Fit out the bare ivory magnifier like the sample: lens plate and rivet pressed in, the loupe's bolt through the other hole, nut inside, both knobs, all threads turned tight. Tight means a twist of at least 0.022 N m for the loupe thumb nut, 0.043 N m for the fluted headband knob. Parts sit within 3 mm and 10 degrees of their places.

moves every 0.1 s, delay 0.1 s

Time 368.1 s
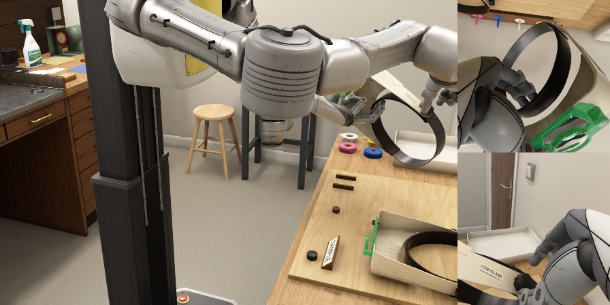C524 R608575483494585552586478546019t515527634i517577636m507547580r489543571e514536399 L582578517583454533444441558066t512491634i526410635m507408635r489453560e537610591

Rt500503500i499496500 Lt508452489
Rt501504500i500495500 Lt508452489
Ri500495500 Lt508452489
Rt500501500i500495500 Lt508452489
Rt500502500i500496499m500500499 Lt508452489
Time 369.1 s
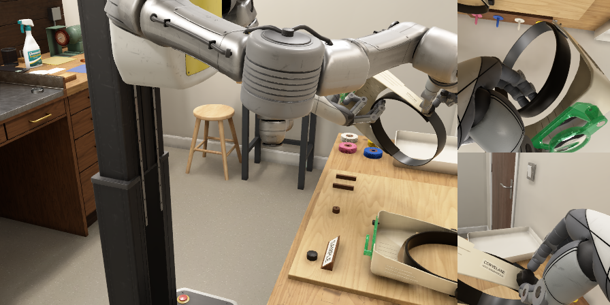C524 R608576484494585552586478546008t516533633i517566634m507547576r489543568e515536399 L583578517582454533444441558066t512491634i526410635m507408636r489453560e537610590

R498500500501501500500m500500497r500500497 Lt508452489
R496500499501503500500m500500497r500501497 Lt508452489
R494501498502506500500m500500497r500501497 Lt508452489
R492501497503510500500t502511497i501490497m500500497r500501497 Lt508452489
R489502496504512501500m500500497 Lt508452489
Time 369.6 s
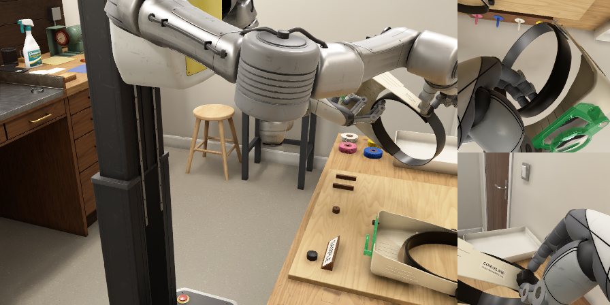C524 R607576483497584554589477540008t516533633i517566634m507547571r489544563e513536398 L583578517583454533444441558066t512491634i526410635m507408635r489453560e537610590

R488503495505512501500t500511497i501489497m500501497r500501498 Lt508452489
R488503496505511500500t500510498 Lt508452489
R489503497505510500500t500510498i502488497m500501499r500502499 Lt508452489
R491502498504508500500t500510497 Lt508452489
R493502499503506500500t500509497i502487496 Lt508452489
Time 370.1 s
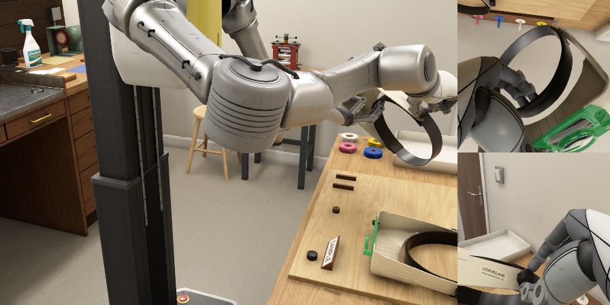C524 R602577480508580560595476520008t516534633i517567635m507548568r489546560e503545393 L582578517583454532445441558066t512492634i526411635m507408635r489453560e537609591

R496502501502504500500t500509498 Lt508452488
Rt500509498 Lt508452489
R498500502500500500500t500509498 Lt508452489
Rt499509497 Lt508452489
Rt499509497 Lt508452489
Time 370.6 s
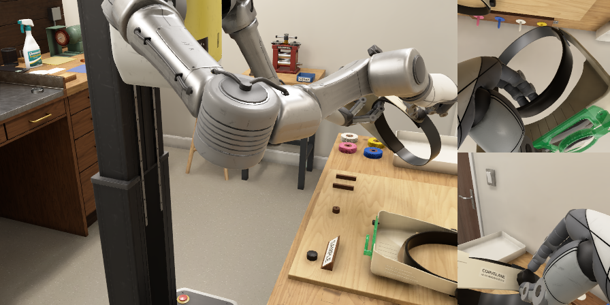C524 R601578480511578561596475514008t516534634i517567635m507548568r489547560e499551393 L582578517583454532445440558066t512492634i526411635m507408635r489453560e537609591

Rt499509497 Lt508452489
Rt499509498 Lt508452489
Rt499509498 Lt508452489
Rt499509498 Lt508452489
Rt499509497 Lt508452489
Rt499509497 Lt508452489
Rt499509497 Lt508452489
Rt499509498 Lt508452489
Rt499509498 Lt508452489
R499499502500502503500t499509498 Lt508452489
R499499502501510511500t499509497 Lt508452489
R500499502501517518500t499509497 Lt508452489
R500499503501520522500t498509497e516496508 Lt508452489
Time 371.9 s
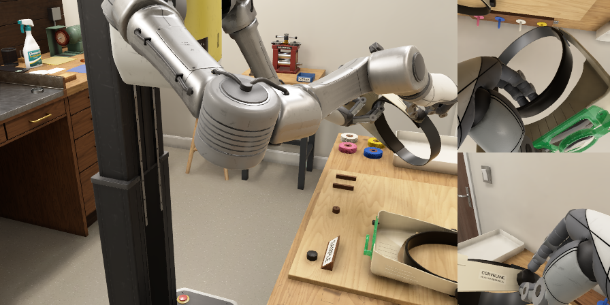C524 R601578480510578561598481509008t516534634i517567635m507548568r489547560e500551394 L582578517583454532445441558066t512492634i526411635m507408635r489453560e537609591

R499500502501517520500t498509497 Lt508452489
R499499502500510512500t498509498 Lt508452489
Rt498509498 Lt508452489
Rt498509498 Lt508452489
Rt498509497 Lt508452489
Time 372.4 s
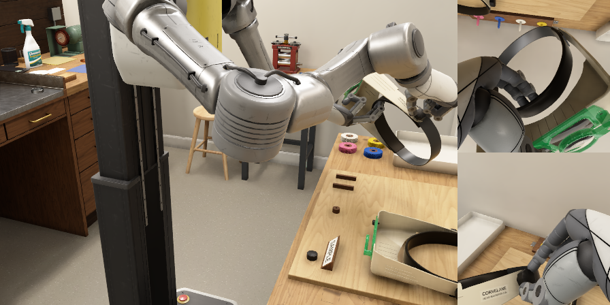C524 R602578480504579561599506485008t516534634i517567635m507548568r489547560e505550396 L582578517583454532445441558066t512492634i526411635m507408635r489453560e537610591

R498500502t498509497 Lt507452489
Rt498509497 Lt507452489
Rt498509497 Lt507452489
Rt498509497 Lt507452489
Rt498509497 Lt507452489
Rt498509498 Lt507452489m498522496
Rt498508498 Lt507452489
Rt498509498 Lt507452489
Rt498509497 Lt507452489
Rt498509497 Lt507452489
Rt497509497 Lt507452489
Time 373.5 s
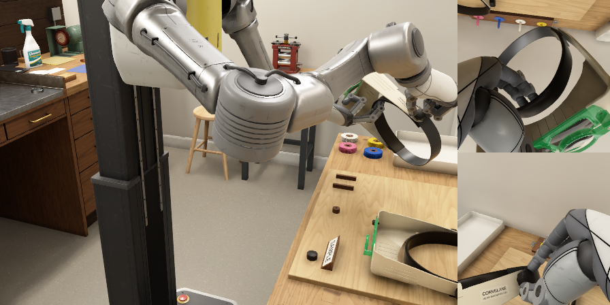C524 R602578480504579561599506485008t516533633i517566635m507548568r489547560e505550396 L582578517583454532445440558066t512492634i525411635m506408635r489453560e537610591

Rt497509497i502486495 Lt507452489
Rt497509498 Lt507452489
Rt497509498 Lt507452489
Rt497509497i502487496 Lt507452489m500522496
Rt497510497 Lt507452489
Rt497509497 Lt507452489
Rt497509498 Lt507452489
Rt497509498 Lt507452489
Rt497509498 Lt507452489
Rt497509497 Lt507452489
Rt497509497 Lt507452489
Rt497509497 Lt506452489
Rt497509497 Lt506452489
Rt497509497 Lt506452489
Rt497509497 Lt506452489
R498500502500503504500t497509498 Lt506452489
R499500502501512514500t496509498 Lt506452489
R500500502502520523500t496509498 Lt506452489
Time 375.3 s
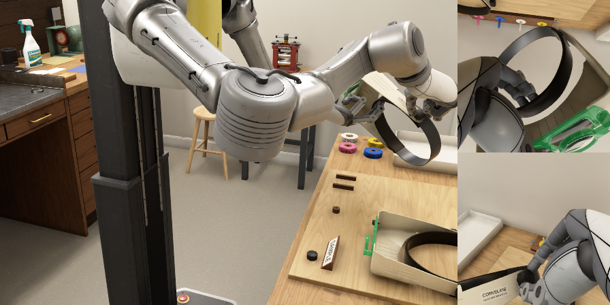C524 R601578480503579561598510481008t516533633i517566635m507548568r489547560e506549397 L582578517583454532445441558066t512492634i525411635m507408635r489453560e537610591

R500500503502524527500t496509497 Lt506452489
R499500503501521524500t496509497 Lt506452489
R498499503500511514500t496509497 Lt506452489
Rt496509497 Lt506452489
Rt496509497 Lt506452489
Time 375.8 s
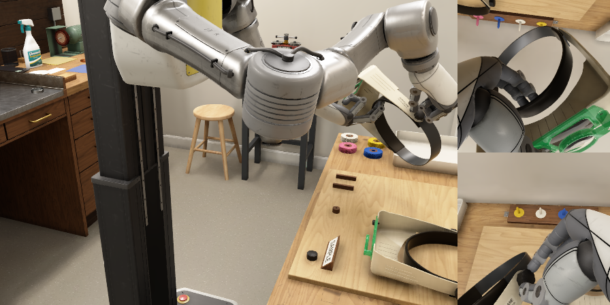C524 R602578480496577564578542454008t516533633i517566635m507548568r489547560e515544402 L583578517583455532445441558066t512492634i526411635m507408635r489453560e537610591

Rt496509497 Lt506452489
R498499502t496509498 Lt506452489
Rt496509498 Lt506452489
Rt496509497 Lt506452489
Rt496509497 Lt506452489
Rt496509497 Lt506452489
Rt496509497 Lt506452489
Rt496509497 Lt506452489
Rt496509497 Lt506452489
